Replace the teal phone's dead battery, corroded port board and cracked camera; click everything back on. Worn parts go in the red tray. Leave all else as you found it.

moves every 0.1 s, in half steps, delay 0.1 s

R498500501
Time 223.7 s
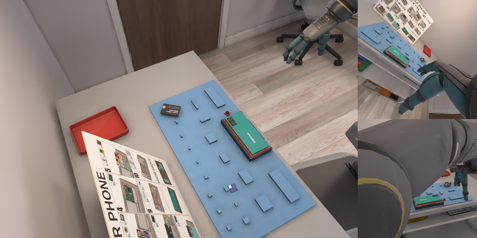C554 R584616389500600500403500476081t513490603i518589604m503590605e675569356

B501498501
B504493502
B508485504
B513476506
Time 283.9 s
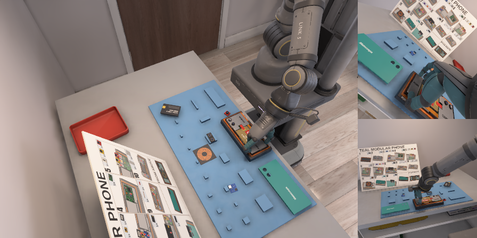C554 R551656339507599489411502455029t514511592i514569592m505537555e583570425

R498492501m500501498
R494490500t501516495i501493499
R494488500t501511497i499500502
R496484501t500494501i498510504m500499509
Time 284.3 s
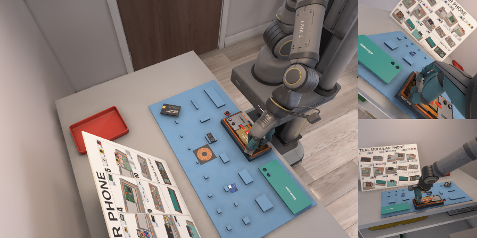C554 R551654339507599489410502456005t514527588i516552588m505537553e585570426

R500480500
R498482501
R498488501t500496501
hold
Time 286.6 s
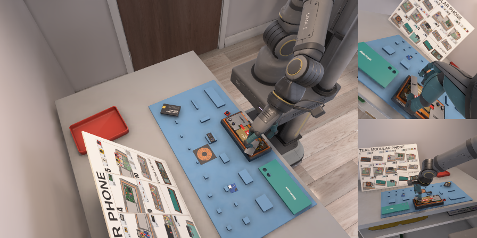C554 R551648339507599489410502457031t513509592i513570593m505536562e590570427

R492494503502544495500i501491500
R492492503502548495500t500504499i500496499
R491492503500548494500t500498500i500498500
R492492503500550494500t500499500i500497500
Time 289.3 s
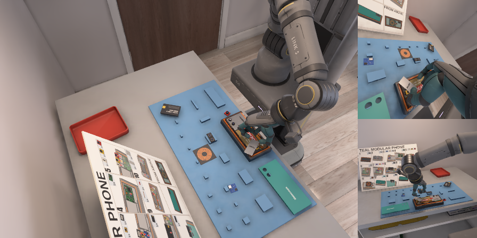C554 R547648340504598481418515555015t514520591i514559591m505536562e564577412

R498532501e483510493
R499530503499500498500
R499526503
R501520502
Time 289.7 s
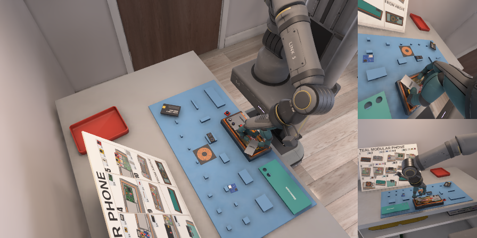C554 R547653340505598480418516555015t514520591i514559591m505536562e562578411

R498514501
R498508501
R498504501
hold
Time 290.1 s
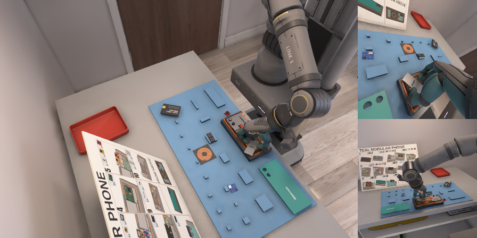C554 R547655340506598480418516555015t514520591i514559591m505536562e561579411

hold
Rt501505500i501495501
hold
Ri501495500
Ri500495500
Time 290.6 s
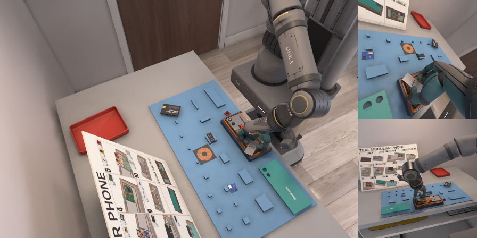C554 R547655340506598480418516555009t514524591i515555592m505536562e561579411

Rt500501500i500495500
Rt500502500i500495500
Rt500503500i501495500
Rt500503500i501495500
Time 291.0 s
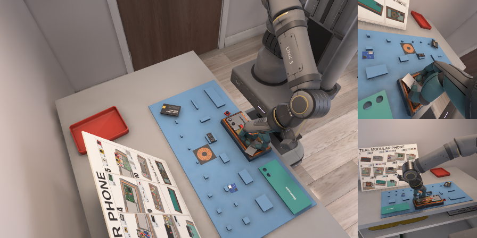C554 R547655340506598480418516555004t515526591i515549592m505536562e561579411

Rt500503500i501495500
Rt500504500i500495500
Rt500504500
Rt500504499i500498499
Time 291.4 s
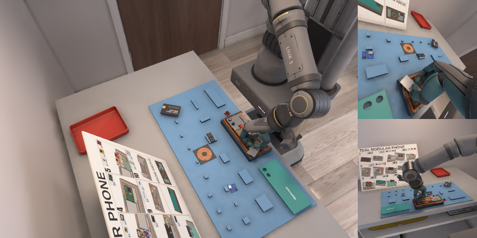C554 R547655340506598480418516555000t515530591i516543592m505536562e561579411

Rt500504499
Rt500505499
Rt500504500
Rt500501499i500497499
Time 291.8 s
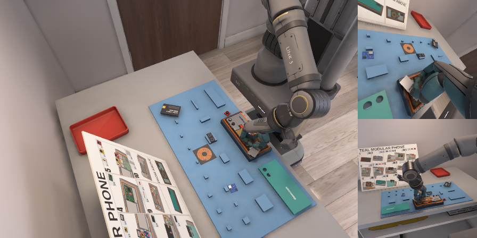C554 R547655340506598480418516555000t515534591i516543592m505536562e561579411

Rt501503498i501495497m500500498
Rt501505496i502493495m500500497
Ri501494496m500500498
Rt500501498i500500498
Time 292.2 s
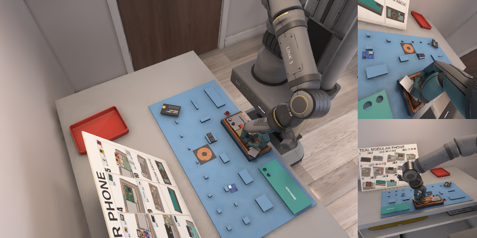C554 R547655340506598480418516555000t515534590i516542591m506536560e561579411

R498496501t500493500i499509500m500500501
R498494501t500487502i498516501m500500502
R499490503t499487502i498514501
R499482503
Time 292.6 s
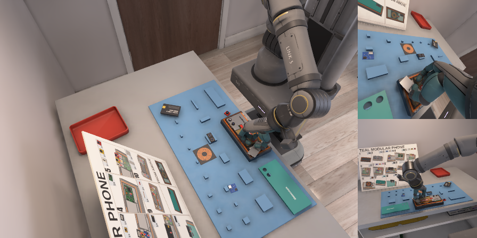C554 R547655340506598480418516555010t514523591i515555591m506536562e561579411

R499474503t500497499
R500466500
R500462500i500501500
R498472501
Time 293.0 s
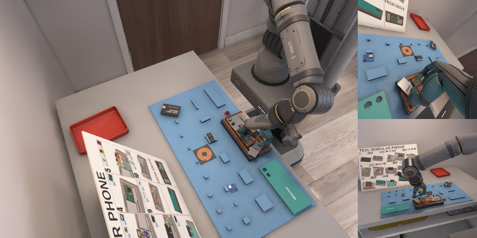C554 R548650340506598480418516555015t514520590i514558591m506536562e563578412

hold
R499494503
hold
hold
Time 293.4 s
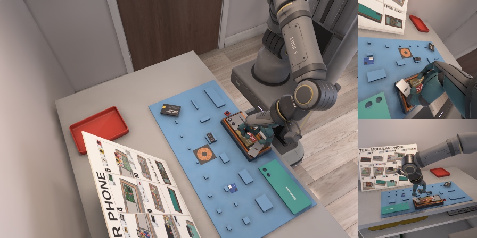C554 R547648340506598480418516555015t514520590i514559591m506536562e564577413

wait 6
R499508490501508504500
R498516482502514506500
R497524473501518508500
R498530475501516508500
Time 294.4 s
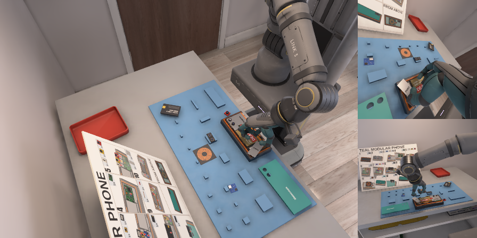C554 R547649338503598481421514559015t514520590i514559591m506536562e562580408

R499528484500512506500
R499524492
R499518498
R498512501
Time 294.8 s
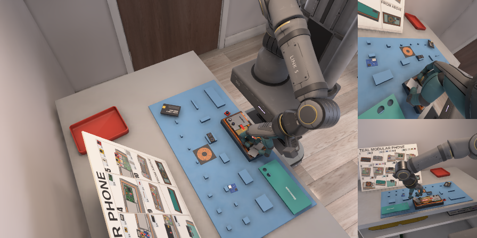C554 R547654336499598481424511564015t514520590i514559591m506536562e560583404

R498508501
R500506500
hold
R500504500
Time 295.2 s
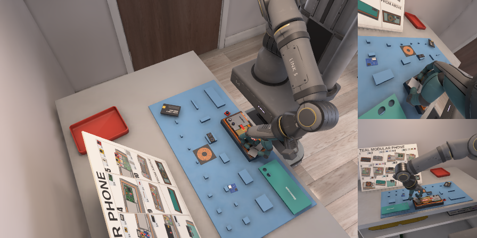C554 R547655336498598481424511564015t514520590i514558591m506536562e560583404

hold
Ri500501502
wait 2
R497502499501500497500i499501502
R497500497
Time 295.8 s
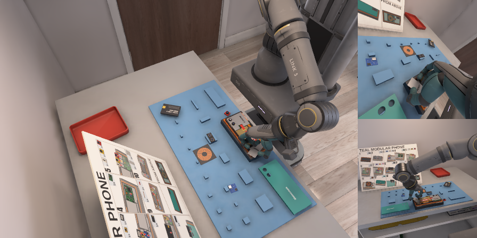C554 R547655336498598481424511564014t514520590i514558591m506536562e560583404

R496500495503500497500i499502502
R496502493
R496504495
R497506497
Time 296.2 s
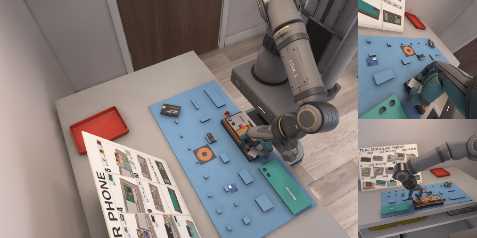C554 R547655335499598483424510565015t514520590i514559592m506536562e560584402

Ri500501500
hold
hold
hold
R498496501
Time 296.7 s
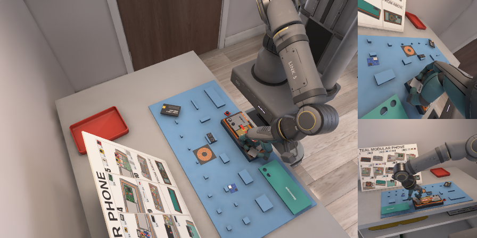C554 R547656334499599483424510565015t514520590i514560592m506536562e559584402

R499492503500500500500i500499499
R499490503
R498492501
R498494501
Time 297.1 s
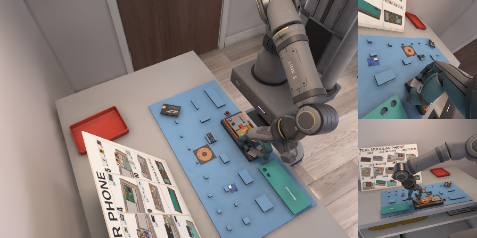C554 R547655334499599483424510565015t514520590i514559591m506536562e560584402

hold
hold
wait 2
R496500501501500502500
R496500501499500503500
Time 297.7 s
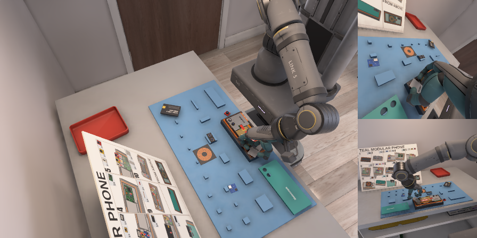C554 R546654334499599483424510565015t514520590i514559591m506536562e560584402

R496502501
R496506501499500503500
R496506501
R498506501
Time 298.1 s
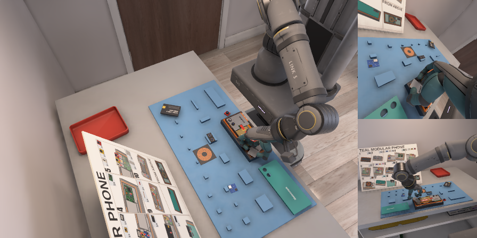C554 R546655334497598483424509565015t514520590i514559591m506536562e560584402

hold
hold
hold
Rt500502500i500498500
Rt500505500i500495500
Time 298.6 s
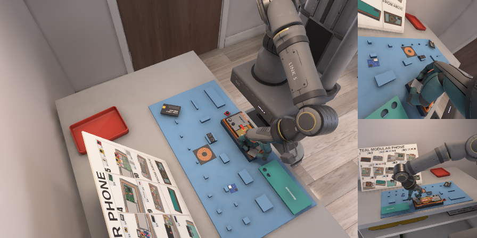C554 R546656334497598483424509565014t514520590i514558591m506536562e560584402

hold
Ri500495500
Rt500498500i500499500
Rt500501499i501497499m500500499
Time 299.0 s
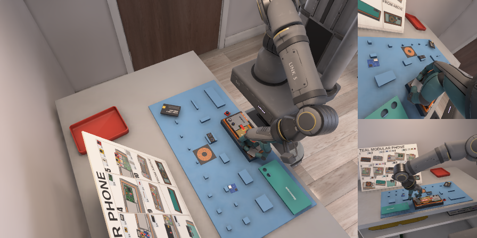C554 R546655334497598483424509565010t514523591i514555592m506536562e560584402

Rm500500497
Rt500504499i500496499
Ri500496499m500500497
Rm500500497
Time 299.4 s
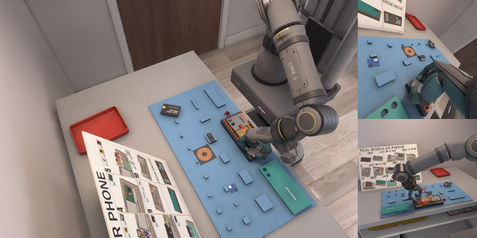C554 R546655334497598483424509565009t514523590i515554592m506536559e560584402

Rt501504499
Rm500500498
Rm500501498
hold
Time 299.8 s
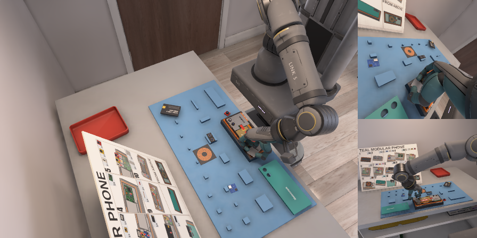C554 R546655334497598483424509565009t515523591i515554592m506537556e560584402

R498496501
R498492501
R498484501
R499478503
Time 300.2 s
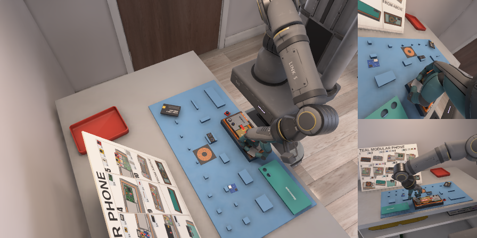C554 R546655334497598483424509565010t515523591i515554592m506537555e560584402

R499472503
R499468503e500496506
R498466501
R498472501
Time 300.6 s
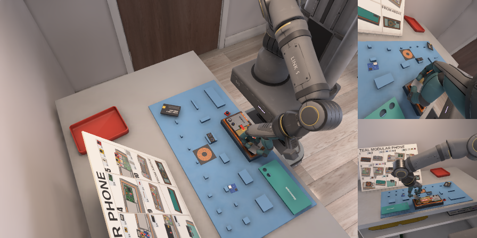C554 R546650334497598482424509565010t515523591i515554592m506537555e560583403

R498482501
hold
hold
hold
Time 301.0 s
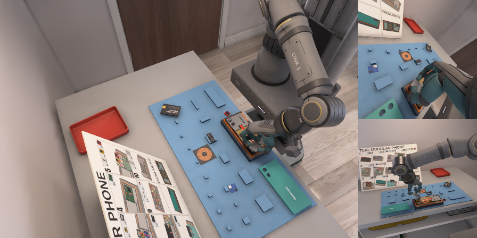C554 R546648334497598483424509565010t515523591i515554592m506537555e561583404

R479498488503490501500
R457498474503478501500
R436498461503466503500
R428496455504460505500
R424496452504456505500
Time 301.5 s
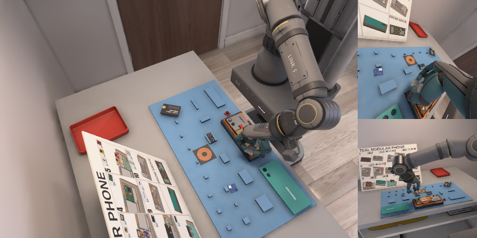C554 R539648330498599484417508555010t515523591i515554592m506537555e558585402

R424498450502456506500
R422502451502456506500e471524489
R424508452502456506500e469526490
R433522458500456506500e470526491
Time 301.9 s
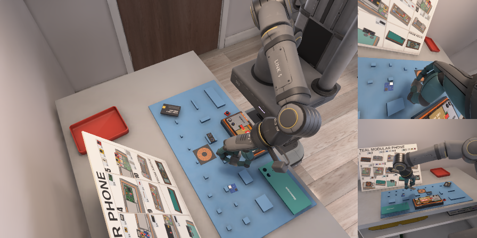C554 R527648322499599486406504533010t515523591i515554592m506537555e554589399

R443540464500458506500
R461554478500460506500
R479560488500464506500
R492554496499476504500
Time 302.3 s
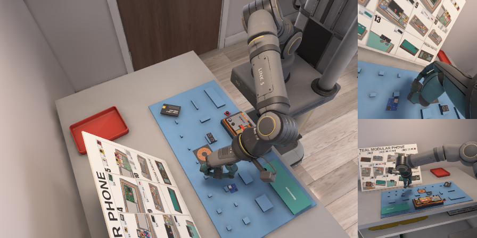C554 R519654316499599487401501510010t515523591i515554592m506537555e550592399

R498544501
R501530502
R501518502
hold
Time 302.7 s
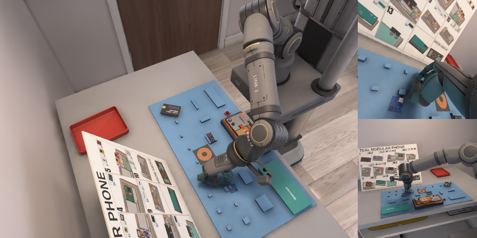C554 R518661315499599487400499502009t515523591i515554592m506537555e549593399

hold
hold
R498500501
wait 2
R499498503t500502499i501498499
R499496503t499500500i500499500
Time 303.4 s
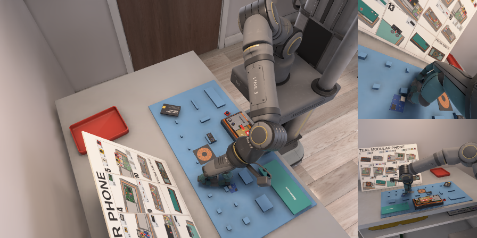C554 R518662315499599487400499503009t515523591i515554592m506537555e549593399

R501494502t500499500i500501500
R501488502t500498500i500502500
R500474500t500497500i499503500
R499458503t500496500i499504500
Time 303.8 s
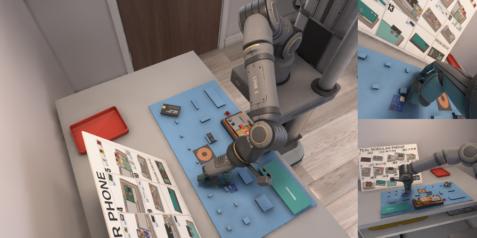C554 R518661316499599487400499503011t515522591i515555592m506537555e550592399

R503438509t499492500i499510499m500499503
R508426523t498489501i498517499m500499504e511468532
R524428551t498489502i498518500m500500505
R536440581500498500500i499513501m500500504
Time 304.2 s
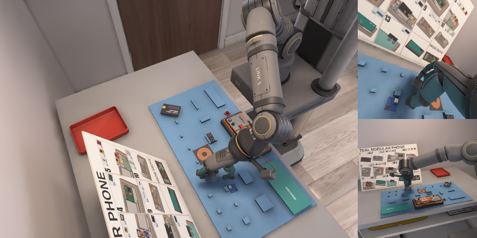C554 R519651317499599486400499503028t513512591i513569591m506536558e552588404

R548456602500488500500t500497501i500501502
R551470612501478497500i500496501m500500502
R546482605501472497500i500495501
R543488595503470497500
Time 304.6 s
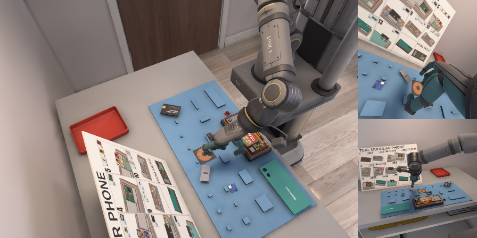C554 R527644333500599486400499495035t513507593i512573593m506537562e564574421

R540498586506468498500
R539500590506466498500
R538500593504462499500
R537496589499462498500
